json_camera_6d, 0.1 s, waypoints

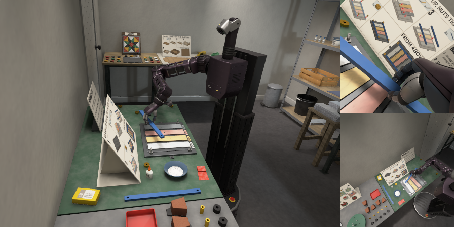R -118 50 1337, -6 89 46, -88 16 -44, 17, tips 13 23 105, 19 52 106, 5 53 105, -8 36 47, -18 35 42. Base. Camera 765, 7 -88 -46
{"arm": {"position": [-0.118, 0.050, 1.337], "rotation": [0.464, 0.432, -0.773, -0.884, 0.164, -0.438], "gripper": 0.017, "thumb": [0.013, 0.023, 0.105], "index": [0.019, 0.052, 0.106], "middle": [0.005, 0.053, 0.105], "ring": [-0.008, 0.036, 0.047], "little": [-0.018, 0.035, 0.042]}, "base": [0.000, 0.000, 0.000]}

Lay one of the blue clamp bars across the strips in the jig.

{"arm": {"position": [-0.126, 0.071, 1.311], "rotation": [0.250, 0.464, -0.850, -0.966, 0.061, -0.251], "gripper": 0.002, "thumb": [0.015, 0.042, 0.098], "index": [0.018, 0.042, 0.102], "middle": [0.005, 0.044, 0.102], "ring": [-0.008, 0.035, 0.048], "little": [-0.018, 0.034, 0.043]}, "base": [0.000, 0.000, 0.000]}
